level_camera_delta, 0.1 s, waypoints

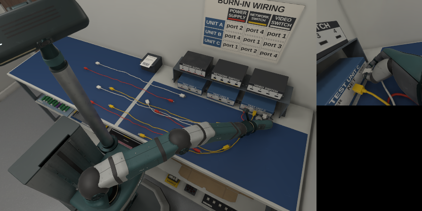R 486 927 609, 38 46 80, 90 -1 -43, 5, tips 15 35 124, 15 64 126, 7 45 63. Base. Camera 1819, -8 78 62, 100 10 0

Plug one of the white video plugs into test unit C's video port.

R498502510500499500495t503527489i505471487m500500500
